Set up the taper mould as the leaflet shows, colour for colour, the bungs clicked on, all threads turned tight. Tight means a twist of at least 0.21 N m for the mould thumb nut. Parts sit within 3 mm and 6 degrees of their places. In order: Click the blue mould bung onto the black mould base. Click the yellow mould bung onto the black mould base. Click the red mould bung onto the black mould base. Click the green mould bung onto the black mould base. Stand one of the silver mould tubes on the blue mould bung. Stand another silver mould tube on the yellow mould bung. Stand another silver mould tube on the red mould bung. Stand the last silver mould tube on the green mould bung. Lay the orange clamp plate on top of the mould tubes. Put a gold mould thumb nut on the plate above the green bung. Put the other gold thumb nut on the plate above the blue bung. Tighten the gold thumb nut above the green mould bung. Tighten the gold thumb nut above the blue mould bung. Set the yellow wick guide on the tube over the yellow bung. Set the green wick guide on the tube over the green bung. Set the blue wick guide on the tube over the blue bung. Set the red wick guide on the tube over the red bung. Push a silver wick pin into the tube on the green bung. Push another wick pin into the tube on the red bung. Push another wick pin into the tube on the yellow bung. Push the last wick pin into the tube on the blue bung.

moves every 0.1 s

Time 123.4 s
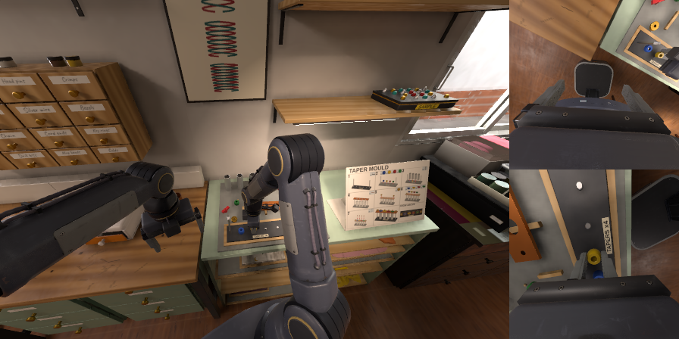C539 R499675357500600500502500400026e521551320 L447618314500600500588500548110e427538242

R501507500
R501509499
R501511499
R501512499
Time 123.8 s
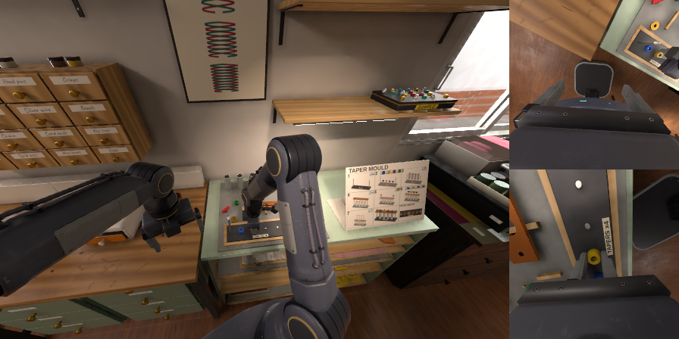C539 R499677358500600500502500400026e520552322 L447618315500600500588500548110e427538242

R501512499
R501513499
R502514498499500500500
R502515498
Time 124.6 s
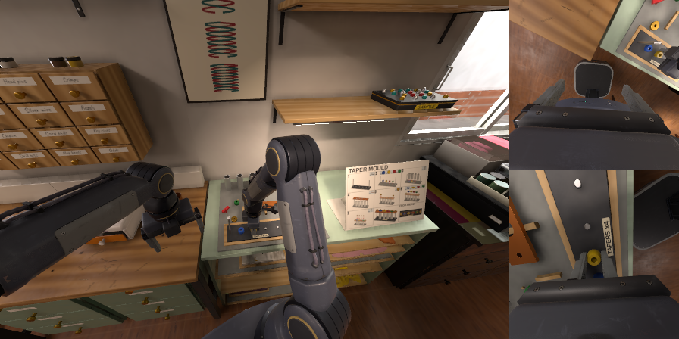C539 R499678358500600500501500400026e520552323 L447618315500600500588500548110e427538242

hold
hold
hold
R501499499
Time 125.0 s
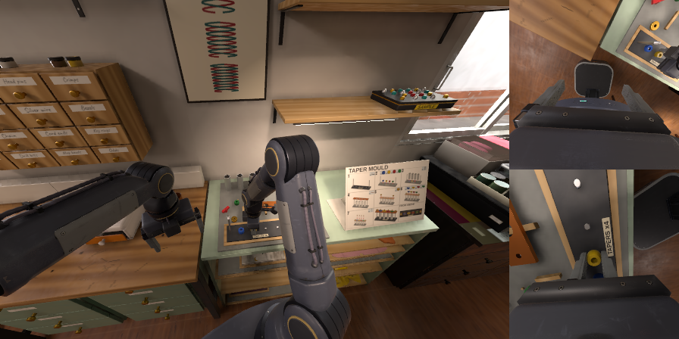C539 R499678358500600500501500400026e519552323 L447618315500600500588500548110e427538242

R502497498
hold
hold
hold
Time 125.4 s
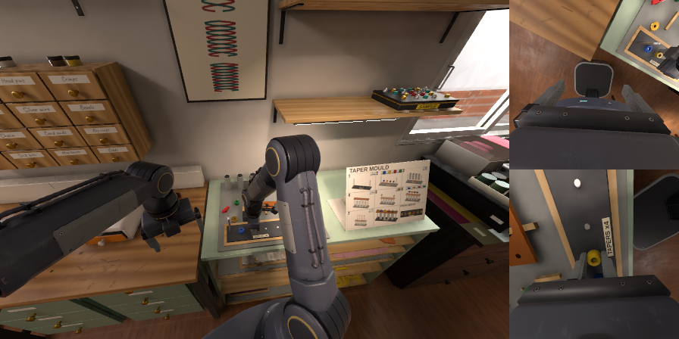C539 R499678357500600499501499400026e520552322 L447618314500600500588500548110e427538241

hold
R502498498500500500512
R502499498
hold
hold
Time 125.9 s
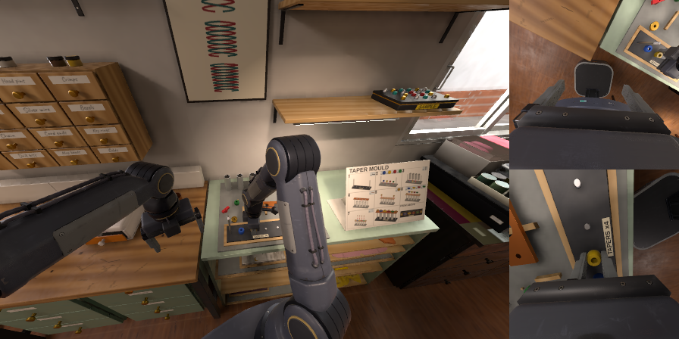C539 R500678357500600499501499400028e520552322 L447618314500600500588500548110e427538241

hold
hold
R500500499
hold
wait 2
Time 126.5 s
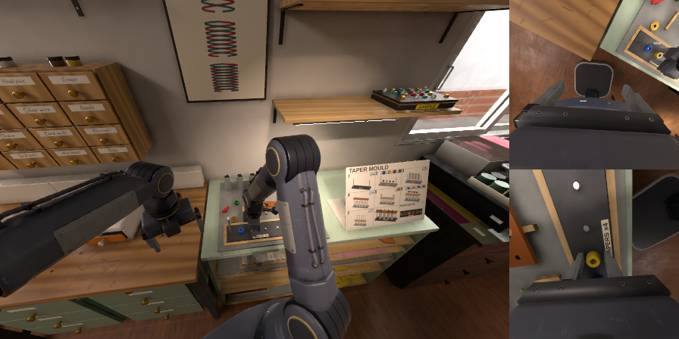C539 R500678357500600499501499400038e520552322 L447618314500600500588500548110e427538241

R500486500500499500500
R502473502500497499500
R508466512501490498500
R515467525501483498500
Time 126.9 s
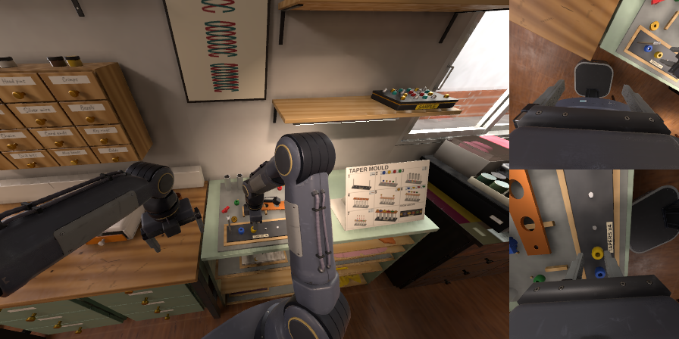C539 R502667361502600500512500401038e524548317 L447618314500600500588500548110e427538242

R523474540500475497500
R529483549501469496507
R530492550502467495500
R530497551503465496500
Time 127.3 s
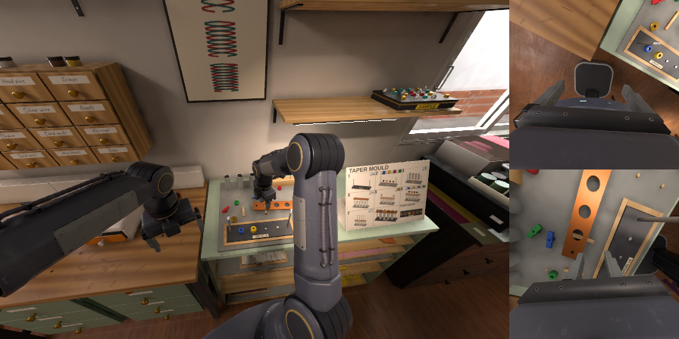C539 R513660379507600503550499413038e531551322 L447618314500600500588500548110e427538241

R528501549503465497500
R527503548504465497500
R526506548505466497500
R526507548505468498500
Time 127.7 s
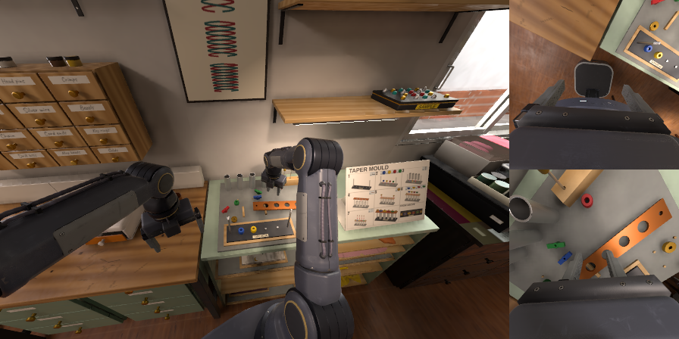C539 R526663404507599513590500456045e537559331 L447618314500600500588500548110e427538241

R525509546504471498500
R522511540504476499500
R517512534503482500500
R513512526502488500500
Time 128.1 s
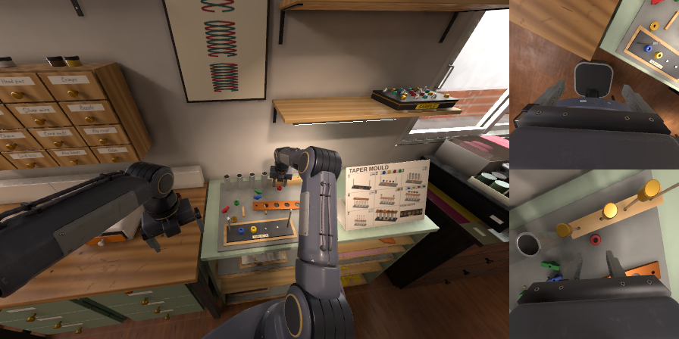C539 R535667419503598518599500484045e544571340 L447618314500600500588500548110e426538241

R508512517502492499500
R503511508
R500506502501499500500
hold
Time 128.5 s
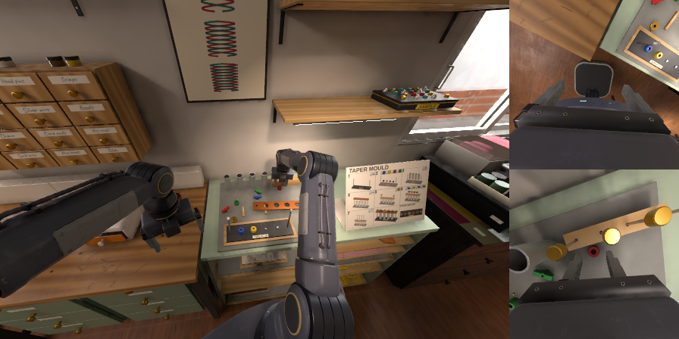C539 R537672424502598520600500492045e545577344 L447618314500600500588500548110e426538241

hold
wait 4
R499498498
hold
hold
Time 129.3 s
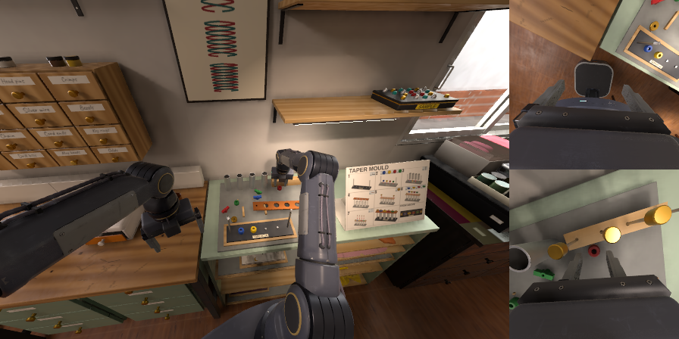C539 R537672424502598520600500492045e545577344 L447618314500600500588500548110e426538241

hold
R499508501
R499516503501500500500
R499517503
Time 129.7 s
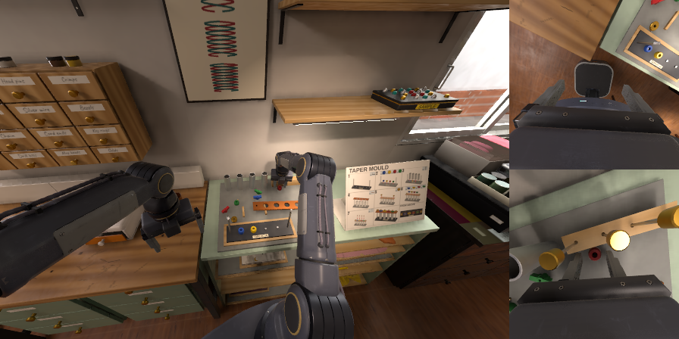C539 R537676425502598520600500492045e544579345 L447618314500600500588500548110e426538241

R500512501501500500470
R500507500
R500502499
hold
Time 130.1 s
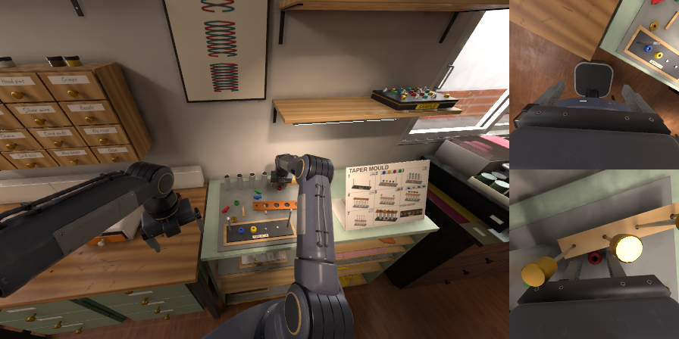C539 R537680426502598521600500492042e544582346 L447618314500600500588500548110e426538241

hold
hold
hold
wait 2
R500485498
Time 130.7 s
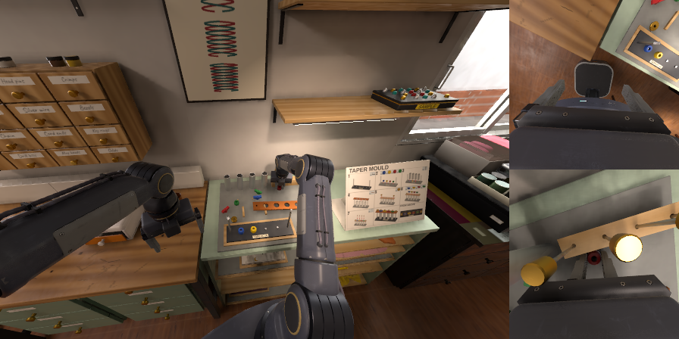C539 R537680426502598521600500492026e544582346 L447618314500600500588500548110e426538241

R499470495
R494458484
R489455471e504462475
R484463456
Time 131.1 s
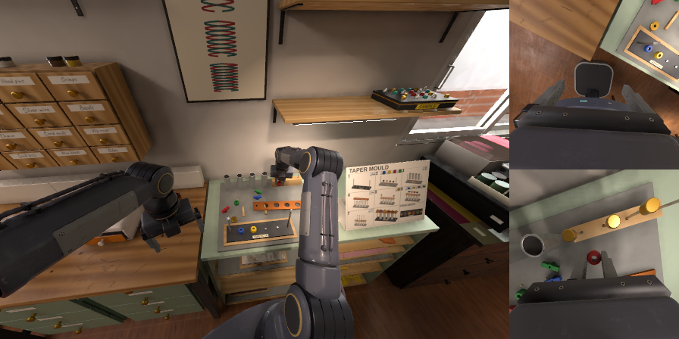C539 R534664420502598521600500492026e545569338 L447618314500600500588500548110e426538241

R480476444
R478489437
R478498435
R478506437
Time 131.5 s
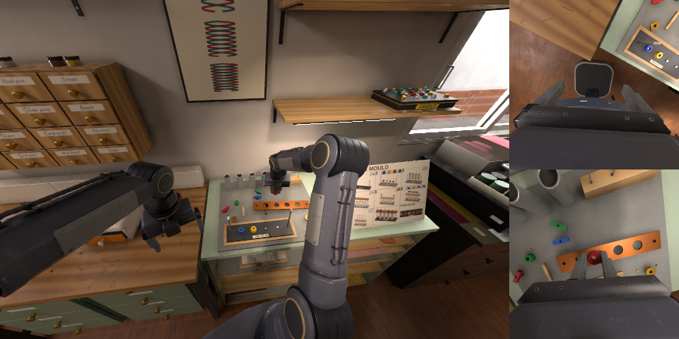C539 R525658394502598522600500492026e545552323 L447618314500600500588500548110e427538241

R478512439
R479516441
R482518446
R485519455
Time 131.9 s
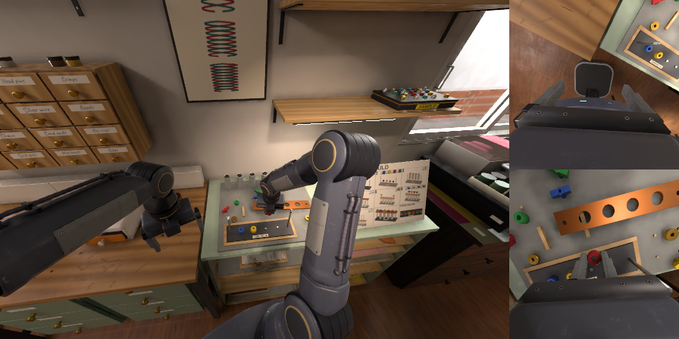C539 R517663372502598522600500492026e541546314 L447618314500600500588500548110e427538242

R489519467
R493518481
R497514493
R500507497
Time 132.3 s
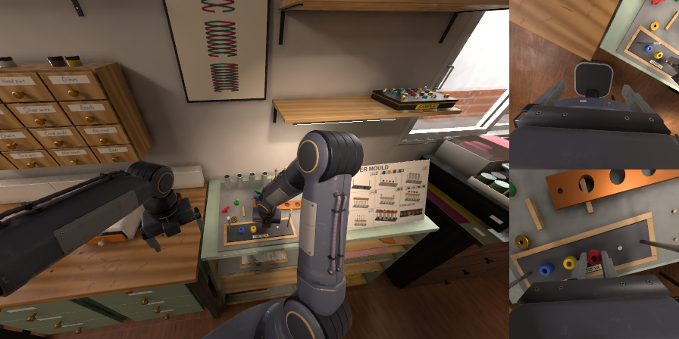C539 R513672360502598521600500492026e534546316 L447618314500600500588500548110e427538242

hold
R500499499
hold
hold
hold
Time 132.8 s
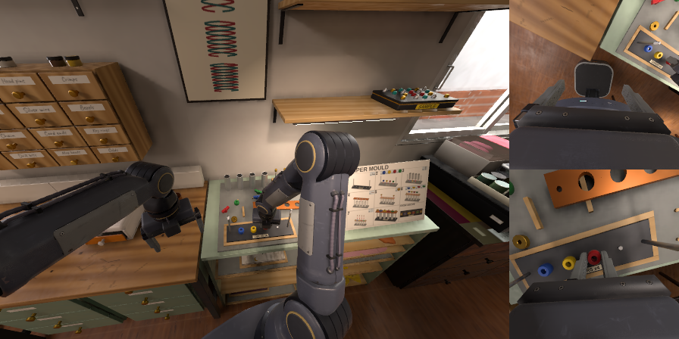C539 R513673359502598521600500492026e534547316 L447618314500600500588500548110e427538241

hold
R501500500
hold
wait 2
R500501499
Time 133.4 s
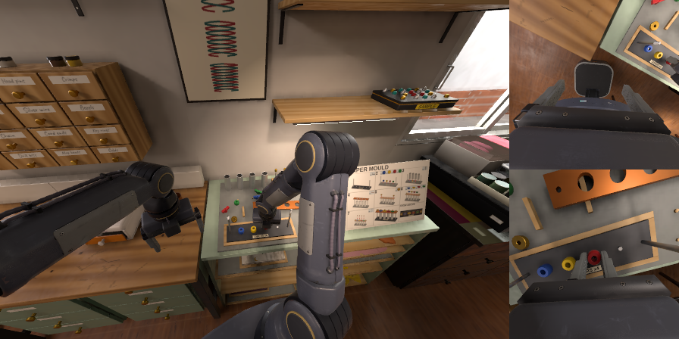C539 R513673360502598521600500492026e534547317 L447618314500600500588500548110e427538241

R500503499
R500505499
R500506499
R500506499
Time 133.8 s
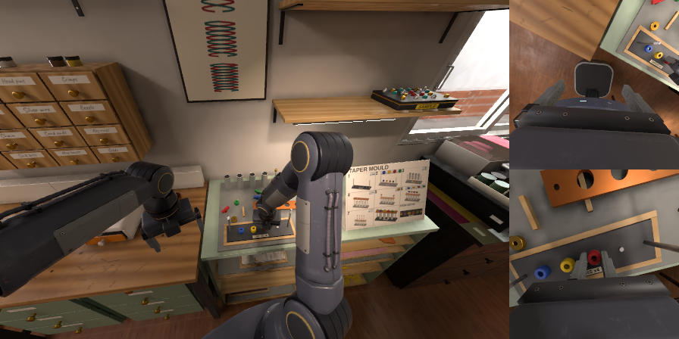C539 R513675360502598521600500492026e532548318 L447618314500600500588500548110e427538242

R501507499
R501510499
R501512499
R501513499
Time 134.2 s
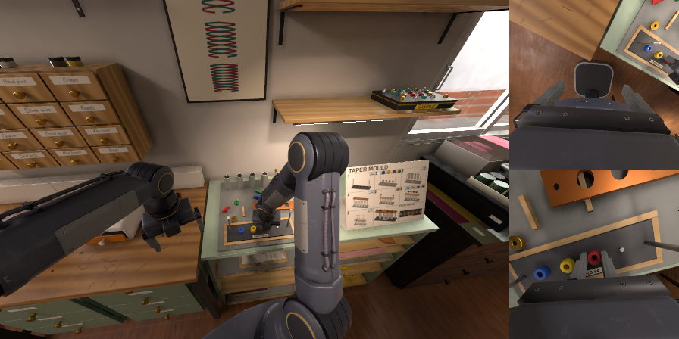C539 R513676361502598522600500492025e531548319 L447618315500600500588500548110e427538242

R501513499
R501513499
R502514498
R502514498
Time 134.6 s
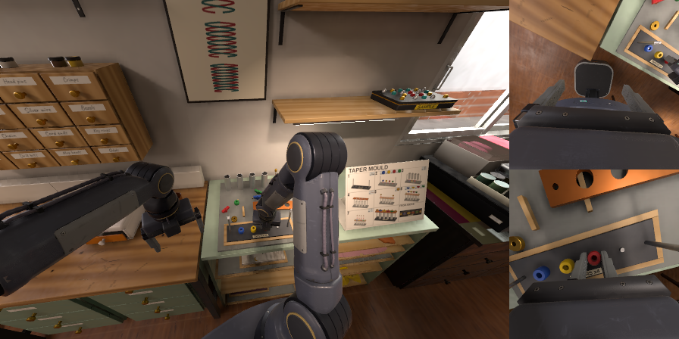C539 R513676361502597523600500491026e530548320 L447618315500600500588500548110e427538243

R502514498
R502514498499500499500
R502514499
hold
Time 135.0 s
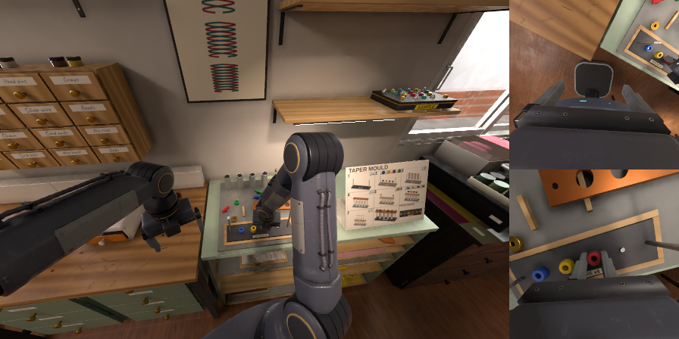C539 R513677361502597523600500491025e529549320 L447618315500600500588500548110e427538243

hold
R501500500
R502500499
hold
